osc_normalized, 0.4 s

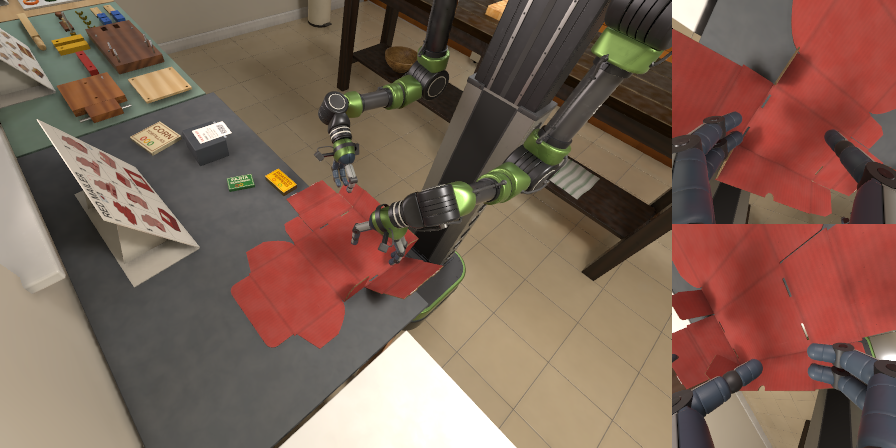R 425 -126 111, 16 41 -90, -33 -83 -45, 43, tips 0 -29 129, 12 31 132, -12 31 132. L 520 89 137, 9 -8 -99, 48 -87 11, 90, tips 0 54 145, 12 -53 147, -12 -53 146. Base. Camera 944 341 864, -44 -41 -80, -76 65 8

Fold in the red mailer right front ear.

[-0.470, 0.000, -0.127, 0.253, -0.066, 0.264, 0.29, 0.000, -0.015, -0.001, 0.000, 0.013, -0.001, 0.000, 0.013, -0.001, 0.172, -0.132, -0.299, 0.082, 0.123, 0.334, -0.43, 0.000, 0.000, 0.000, 0.000, 0.000, 0.000, 0.000, 0.000, 0.000, 0.000, 0.000, 0.000]
